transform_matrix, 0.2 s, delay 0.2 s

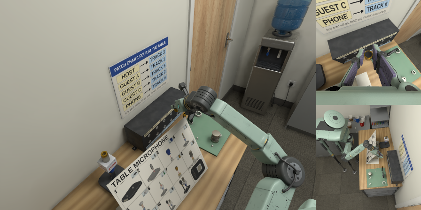R 740 -283 278, 72 -18 -67, -23 -97 1, 21. Base. Camera 266 166 828, 62 -45 -64, -62 -78 -6
matrix: 0.651 -0.234 0.722 0.740 -0.152 -0.972 -0.179 -0.283 0.744 0.007 -0.668 0.278; gripper: 0.021
base: 0.000 0.000 0.000

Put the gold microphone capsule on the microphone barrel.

matrix: 0.660 -0.090 0.746 0.757 -0.057 -0.996 -0.070 -0.182 0.749 0.003 -0.663 0.292; gripper: 0.012
